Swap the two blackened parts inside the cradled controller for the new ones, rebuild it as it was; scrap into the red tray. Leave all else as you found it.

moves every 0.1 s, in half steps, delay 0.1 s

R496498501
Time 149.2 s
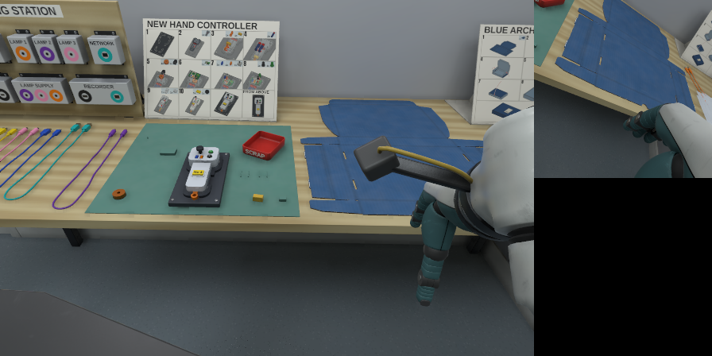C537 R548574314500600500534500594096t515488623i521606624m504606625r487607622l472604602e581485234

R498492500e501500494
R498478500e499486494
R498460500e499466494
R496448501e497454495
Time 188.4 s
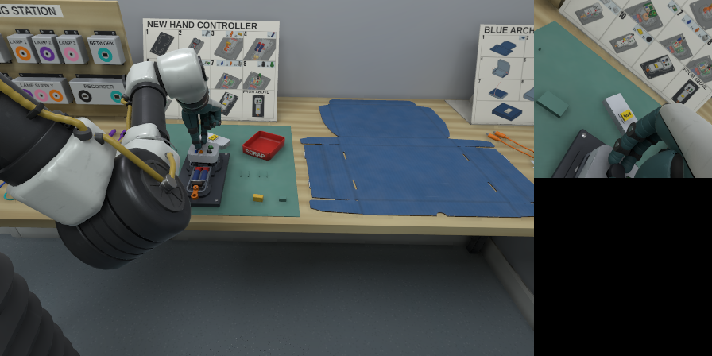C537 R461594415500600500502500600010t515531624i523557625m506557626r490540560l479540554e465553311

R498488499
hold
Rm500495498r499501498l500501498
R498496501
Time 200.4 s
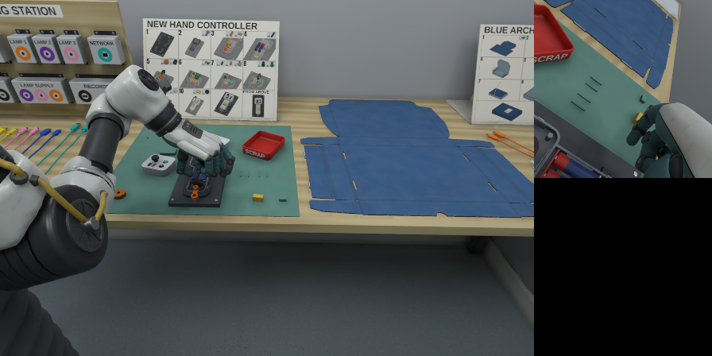C537 R468602390500600500600500498036t515511612i515583613m506543574r490540566l479539560e440563310

hold
R487498497t502511494i502488494
R476502496499500498500t502512494
R474510497501500496500i501490496
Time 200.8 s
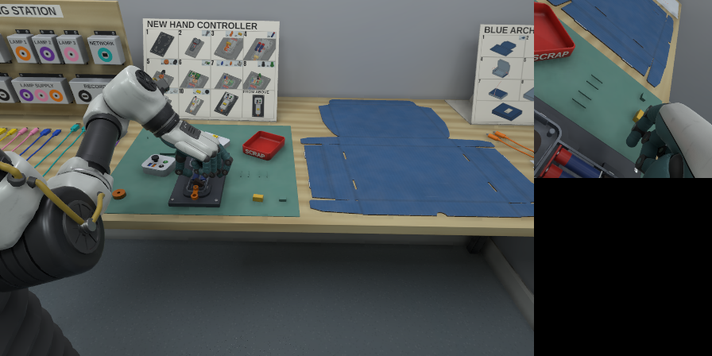C537 R467603389500600500600500498027t516517610i516576610m506543574r490540566l479539560e439564310

R479518498t500502498i500498499
R487522497i500498499m500500499r500500499l500500499
R496520499t500500499i500499500m500501500l500499500
R502512499t500501500m500500501
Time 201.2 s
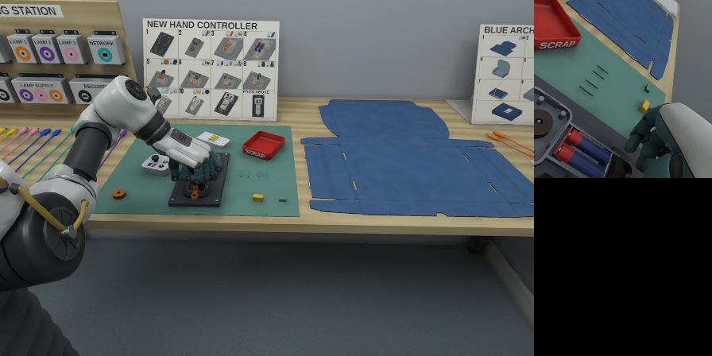C537 R463607389502600500600498498019t517522606i517570607m506543574r490540566l479539559e434565309

R506502498t500502499i500497499m500500499l501500500
R506498500t500502500i500499500m500499500
R506496500t500502500i500497499m500500499
R506496500i500501501m500500501
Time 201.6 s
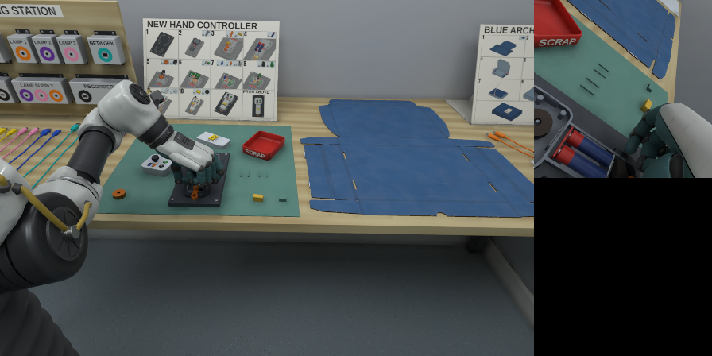C537 R465608389502600500600498498016t517524606i517568607m506543574r490540566l479539559e435565309

R506494498
R508494500t501502500
R508494500
R508492500
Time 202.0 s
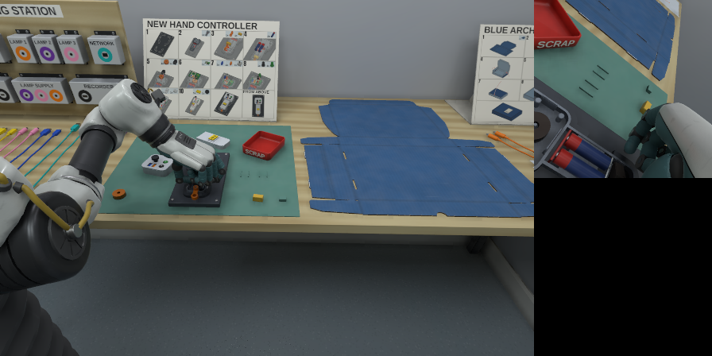C537 R465607389502600500600498498018t517522608i517569608m506543574r490540566l479539559e436564309

Rt501504498
R506492500t500505497
R508492500t500506496
R508492500
